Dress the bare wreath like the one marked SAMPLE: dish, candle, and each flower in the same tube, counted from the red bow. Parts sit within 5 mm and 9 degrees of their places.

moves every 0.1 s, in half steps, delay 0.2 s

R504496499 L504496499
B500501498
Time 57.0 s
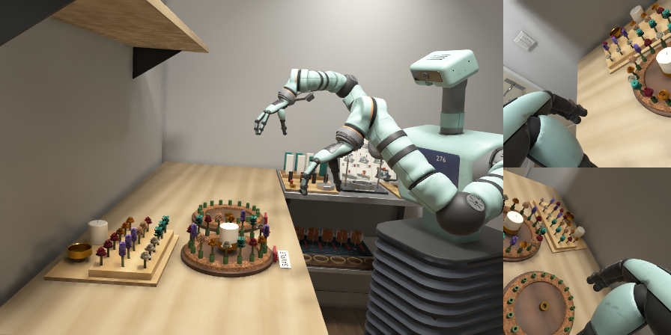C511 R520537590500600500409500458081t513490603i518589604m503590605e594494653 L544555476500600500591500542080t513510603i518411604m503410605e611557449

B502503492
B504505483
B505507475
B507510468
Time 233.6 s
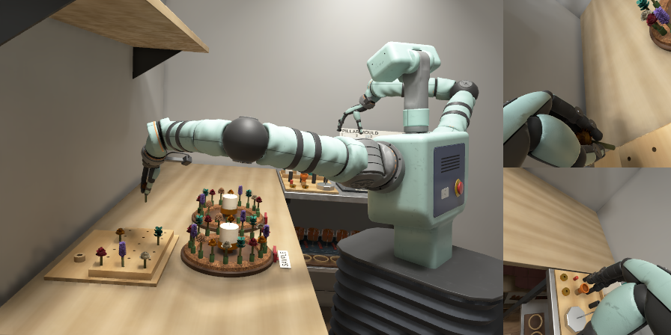C511 R602537656500600500429500570081t513490603i518589604m503590605e687493610 L435576524481598500536507407002t513469604i520454605m505454605e499527449

L590498563500526498500
L588498562500526498500
L588498562500528498500
L588500562500528498500
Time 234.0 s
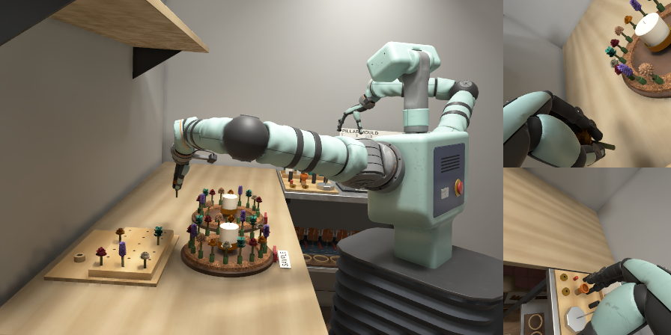C511 R602537656500600500429500570081t513490603i518589604m503590605e687493610 L454575538481598503518507402002t513469604i520454605m505454605e499526449

L586504560500526498500e486506532
L583510557500524498500
L565516545502518500500
L541522528502512500500
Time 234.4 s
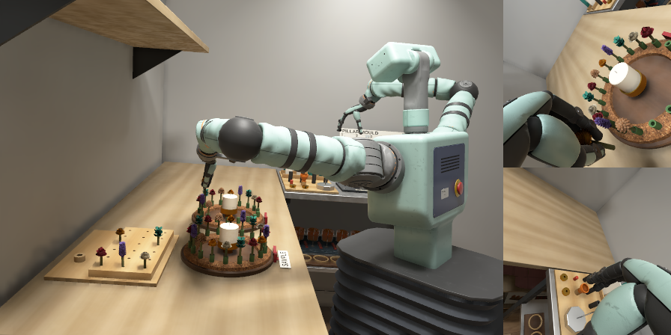C511 R602537656500600500429500570081t513490603i518589604m503590605e687494610 L473576552482598507498506400002t513469604i520454605m505454605e496527454

L521520513
L508508502500502498500
hold
hold
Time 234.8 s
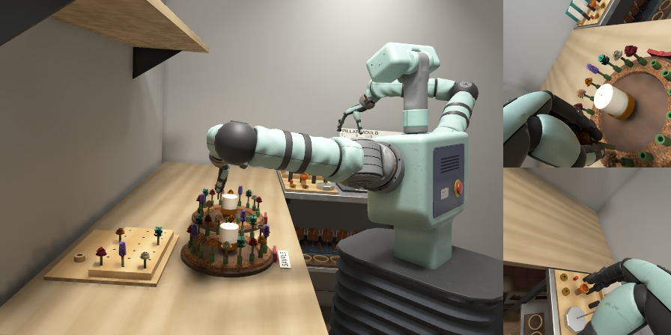C511 R602537656500600500429500570081t513490603i518589604m503590605e687494610 L481581558483598508490507401002t513469604i520454605m505454605e494530459

hold
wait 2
L501498496
hold
hold
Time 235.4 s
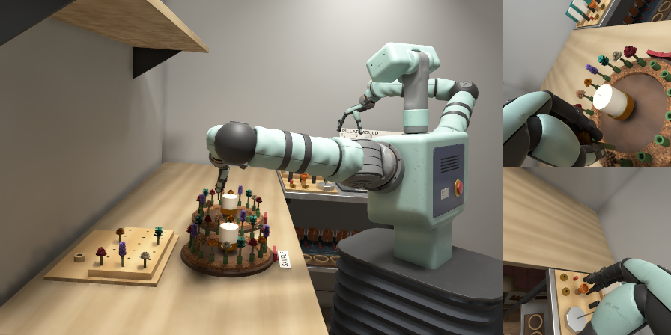C511 R602537656500600500429500570081t513490603i518589604m503590605e687494610 L481581557484598509490507401002t513469604i520454605m505454605e494530459

hold
L502506499
L503518497
L503530497
L501538496
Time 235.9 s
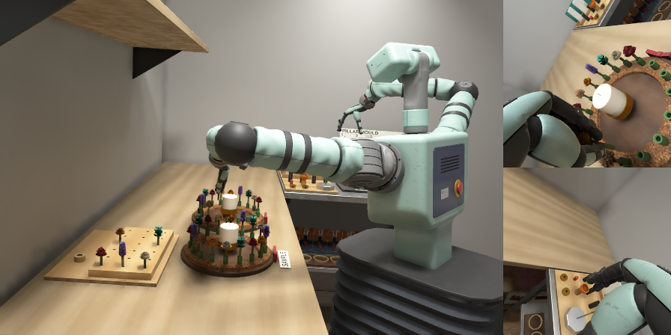C511 R602537656500600500429500570081t513490603i518589604m503590605e687494610 L481582557484598509490507401002t513469604i520454605m505454605e494530459

L501538496
L500534498
L500528502
L499522506
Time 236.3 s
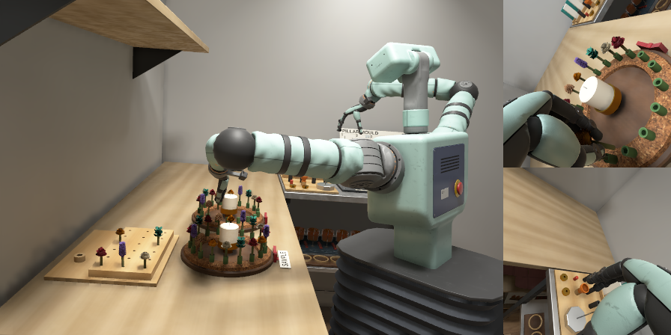C511 R602537656500600500429500570081t513490603i518589604m503590605e687494610 L481590557484598509490507401002t513469604i520454605m505454605e494534459

L500518502
L502514499
L505512497
L505512497
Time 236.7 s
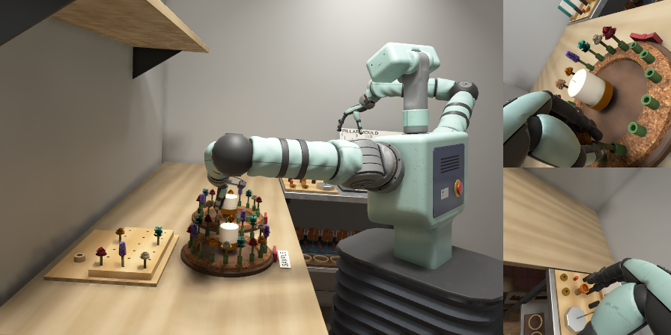C511 R602537656500600500429500570081t513490603i518589604m503590605e687494610 L480596558484598509490507401002t513469604i520454605m505454605e493537460

hold
hold
hold
Lt500501500i500499500m500499500
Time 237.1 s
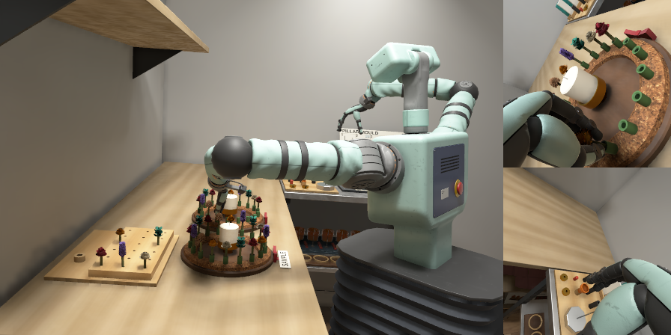C511 R602537656500600500429500570081t513490603i518589604m503590605e687494610 L481599557484598509490507401002t513469604i520454605m505454605e493538461

L500496498t500506500i500494500m500494500
L500494498t500511501i500488500m500488501
Lt500512501i500488500m500488501
L502494499
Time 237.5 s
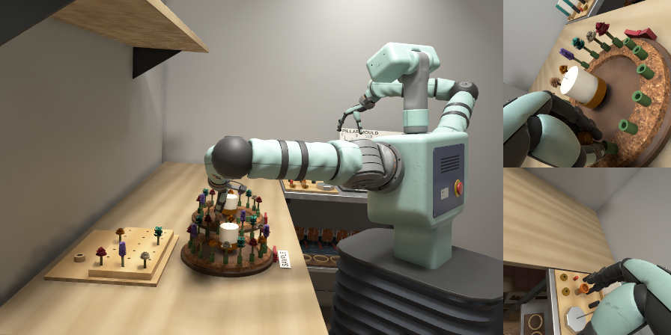C511 R602537656500600500429500570081t513490603i518589604m503590605e687494610 L481599557484598509490507401005t513470604i520452605m505452605e493538461

L502492499t500504500
L502478499
L500462498
L500448492
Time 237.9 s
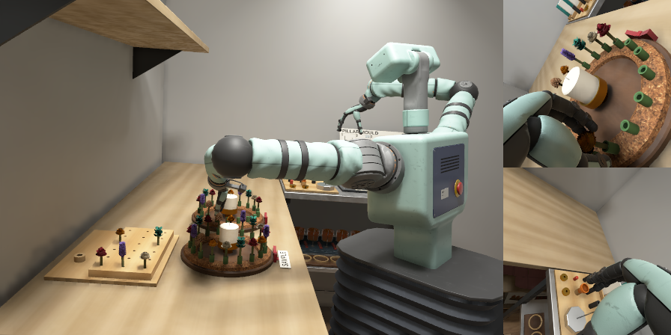C511 R602537656500600500429500570081t513490603i518589604m503590605e687494610 L481598557484598509490507401028t513481605i520440605m505441606e493538460

L496440483500496500500
L486448455500488500500
L474462428500480500500
L468478410500476500500
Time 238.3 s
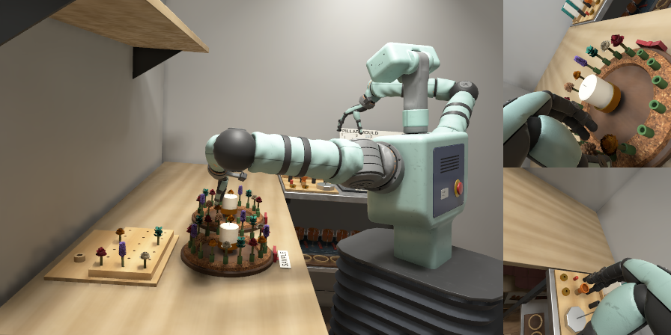C511 R602537656500600500429500570081t513490603i518589604m503590605e687494610 L480588556484598508491507401028t513481604i520440605m505440606e494533458

L466488403500472500500
L464494401500472500500
L462498400498472500500
L462498400498472500500
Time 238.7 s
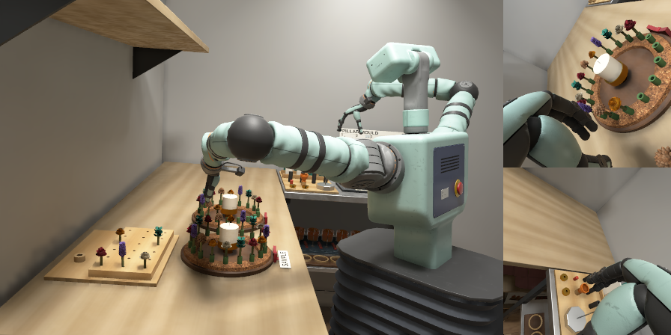C511 R602537656500600500429500570081t513490603i518589604m503590605e687494610 L473583537482598506509508401028t513481604i520440605m505440606e503524443

L464498403498472500500
L464496401500472500500
L462496400500472500500
L462496400498472500500
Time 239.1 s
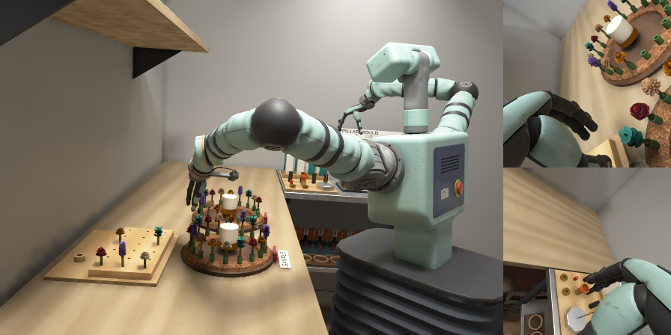C511 R602537656500600500429500570081t513490603i518589604m503590605e687494610 L464583515482598501530507405028t513481604i520440605m505440606e513516433

L464498401498472501500e532486479
L464498401500472502500
L464500401500472500500
L465508405498474500500
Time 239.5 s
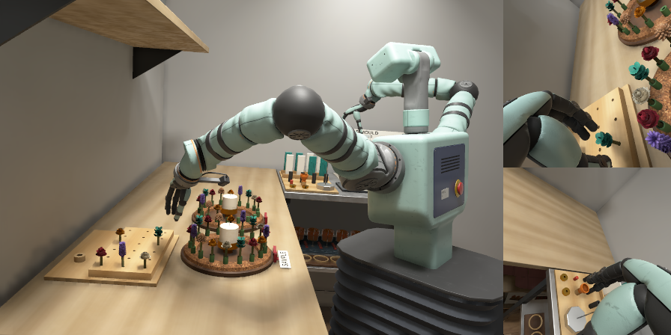C511 R602537656500600500429500570081t513490603i518589604m503590605e687494610 L456583493482598497550507414028t513481604i520440605m505440606e522510428

L467514414498476500500
L477522441500484502500
L489524469500492502500
L497514487498496500500
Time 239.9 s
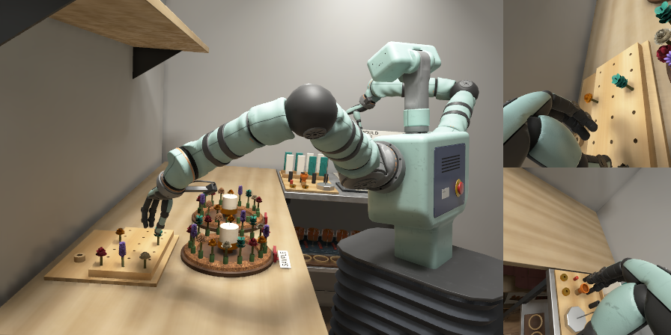C511 R602537656500600500429500570081t513490603i518589604m503590605e687493610 L448585473483598494566507426028t513481604i520440605m505440606e526509425

hold
hold
hold
L502496499
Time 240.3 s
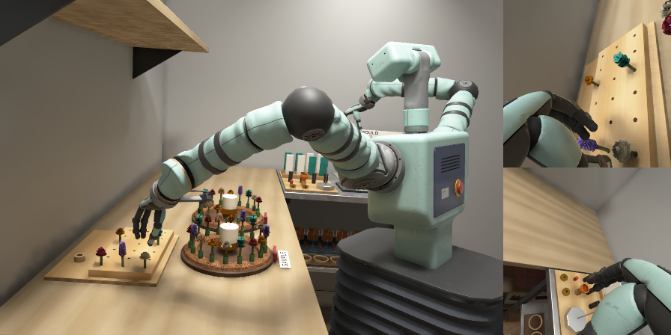C511 R602537656500600500429500570081t513490603i518589604m503590605e687493610 L446589468483598493569507428028t513481604i520440605m505440606e525510426

L502500499
L502514499
L502532500
L504548501
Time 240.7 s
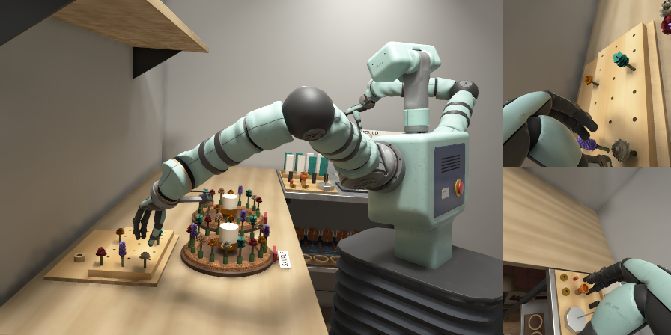C511 R602537656500600500429500570081t513490603i518589604m503590605e687493610 L446589468483598493569507428028t513481604i520440605m505440606e525510426

L504556499
L502548499
L502530499
L503512497
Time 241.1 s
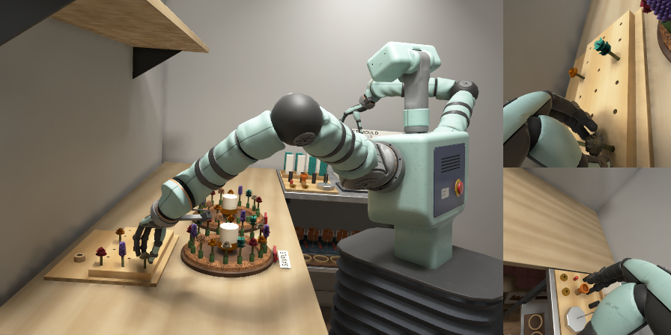C511 R602537656500600500429500570081t513490603i518589604m503590605e687493610 L446601469483598493569506428028t513481604i520440605m505440606e521513427

L502500499
hold
hold
Lt500497500i500503500m500504500
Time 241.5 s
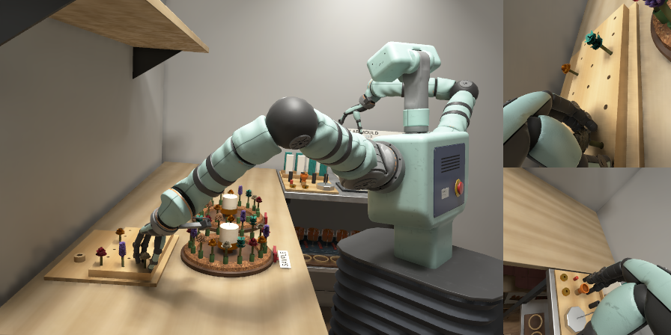C511 R602537656500600500429500570081t513490603i518589604m503590605e687493610 L446604468483598493569507428028t513481604i520440605m505440606e519515428

Lt500495500i500505500m500506500
Lt500495500m500506500
Lt500495500i500505500m500506500
Lt500496500i500505500m500506500
Lt500496500i500505500m500506500
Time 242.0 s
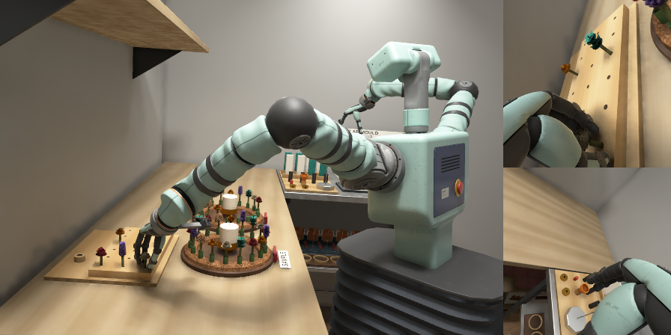C511 R602537656500600500429500570081t513490603i518589604m503590605e687493610 L446604468483598493569507428019t513477605i520445605m505446606e519515428

Lt499496500i500505500
Lt499496500i500504500
Lt500499500i500501500m500501499
Lt500497499i500501499m500502499
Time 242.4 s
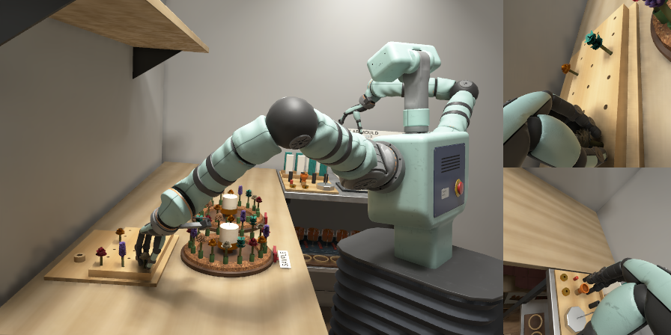C511 R602537656500600500429500570081t513490603i518589604m503590605e687493610 L446604468483598493569507428008t513472605i520451605m505452606e519515428

L502494499t500499500i500501500m500500499
L502484499t500497500i500502500m500501500
L502468500t500498500
L503448503
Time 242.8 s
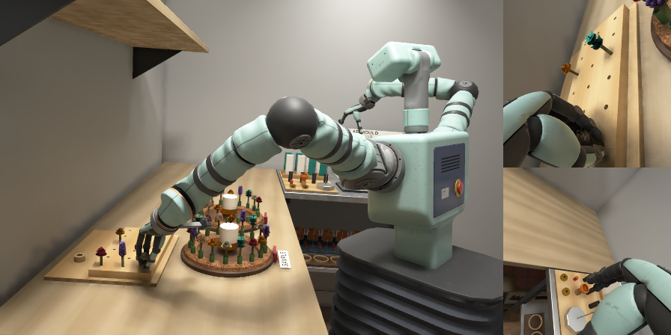C511 R602537656500600500429500570081t513490603i518589604m503590605e687493610 L446603468483598493569506428004t513470604i520452605m505454605e519515428

L507428506
L514416520502504500500
L522414536502508500500m500499500
L529428558500512500500
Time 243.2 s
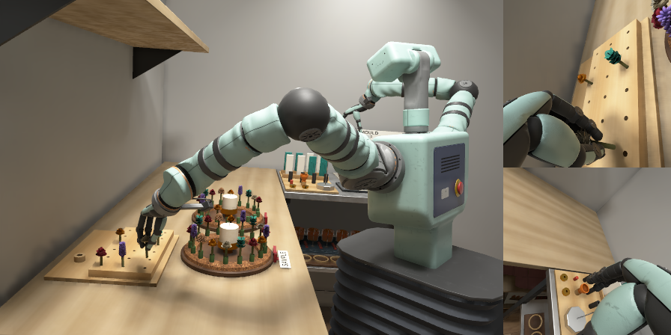C511 R602537656500600500429500570081t513490603i518589604m503590605e687493610 L447591470483598493569507428001t513468604i520454605m505454605e523511426

L537450577500516500500
L543474586500518500500
L546490591500518500500
L547496594502518500500
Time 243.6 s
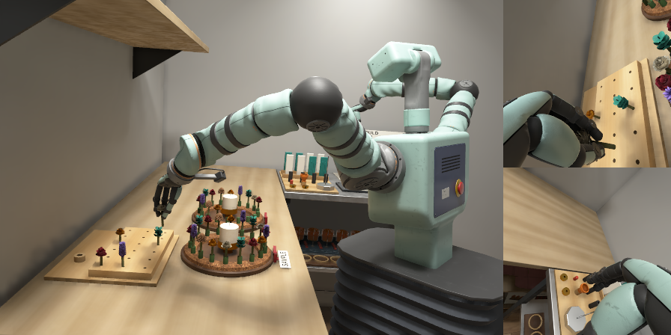C511 R602537656500600500429500570081t513490603i518589604m503590605e687493610 L454578484482598494561507421002t513468604i520454605m505453605e528506426

L548498592502520499500
L548498592502520499500
L548496592500520500500
L548498592500518500500
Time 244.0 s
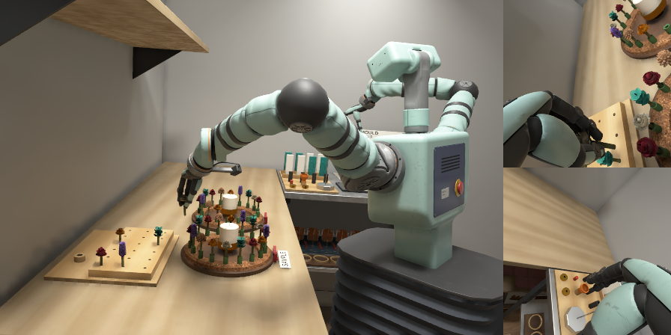C511 R602537656500600500429500570081t513490603i518589604m503590605e687493610 L464577504481598497550507413002t513468604i520454605m505453605e523507429

L546498591502518500500
L548498592502520500500
L548498592500520500500
L546498589500518500500e443552556
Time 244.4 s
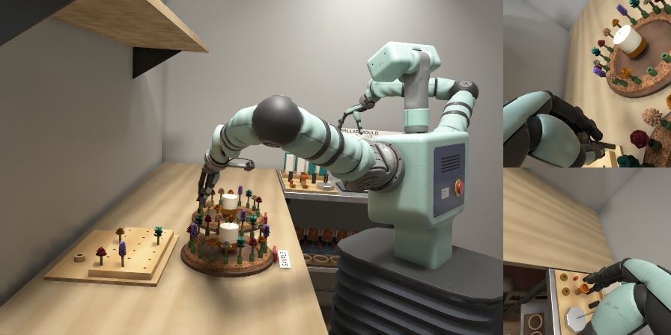C511 R602537656500600500429500570081t513490603i518589604m503590605e687493610 L474577525481598500537507407002t513468604i520454605m505453605e512515434

L546500589502518499500e449544568
L545506587502518500500e453544569
L539514577502516500500
L527518552502512500500
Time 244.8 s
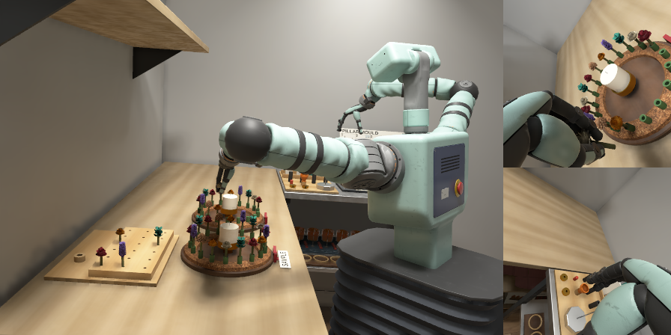C511 R602537656500600500429500570081t513490603i518589604m503590605e687494610 L484578546481598502523507403002t513468604i520454605m505453605e500526447

L517522525
L508512508500502500500
hold
hold
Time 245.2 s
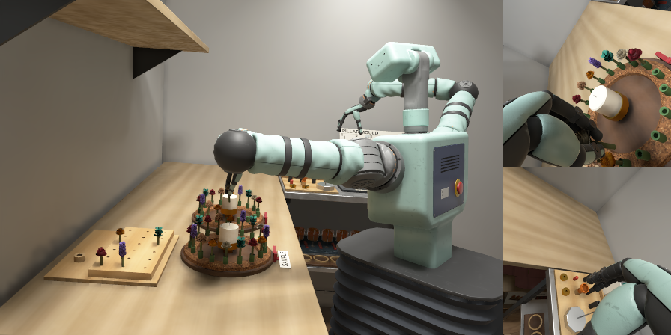C511 R602537656500600500429500570081t513490603i518589604m503590605e687494610 L489583556481598504516507402002t513468604i520454605m505453605e494534457

L500498498
L500500498
L500506498
L501514496
L501524496
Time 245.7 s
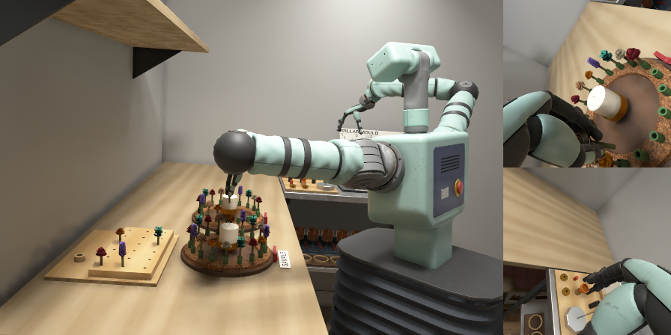C511 R602537656500600500429500570081t513490603i518589604m503590605e687494610 L489583556481598504516507402002t513468604i520454605m505453605e494535458

L501532496
L501534496
L500530498
L498526501
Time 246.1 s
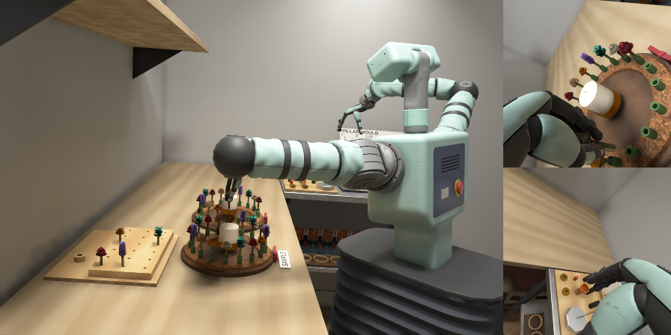C511 R602537656500600500429500570081t513490603i518589604m503590605e687494610 L489589556482598504516507401002t513468604i520454605m505453605e494537458

L497522503
L500518502
L504514499
L505512497
